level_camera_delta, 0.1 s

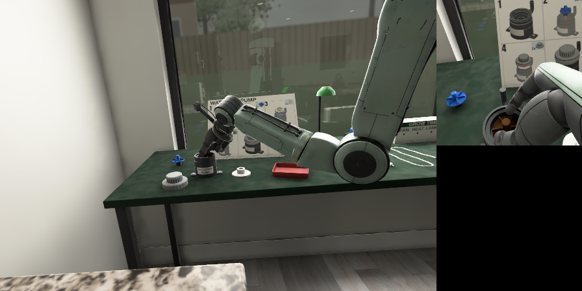R -69 234 831, -58 77 26, 41 1 91, 18, tips 20 30 149, 20 82 150, 8 53 89, -13 48 80. Base. Camera 1104, -2 25 97, 100 9 0

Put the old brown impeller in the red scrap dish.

R500500500500500500497t500503500i500496500m500500500r500500500 B500500500
